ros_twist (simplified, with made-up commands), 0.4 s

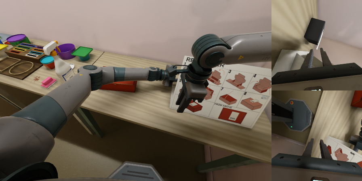R 415 -156 934, -3 0 -100, 100 0 -3, 29. L 691 -278 863, 18 -97 -18, 45 -8 89, 32. Base. Camera 133 7 1351, 64 7 -76, 11 -99 0

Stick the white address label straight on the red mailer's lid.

right_twist: {linear: {x: 0.000, y: 0.000, z: 0.000}, angular: {x: 0.00, y: 0.00, z: 0.00}}
right_gripper: {position: 0.029}
left_twist: {linear: {x: -0.001, y: 0.001, z: 0.001}, angular: {x: 0.00, y: 0.00, z: 0.00}}
left_gripper: {position: 0.032}
cmd_vel: {linear: {x: 0.000, y: 0.000}, angular: {z: 0.000}}
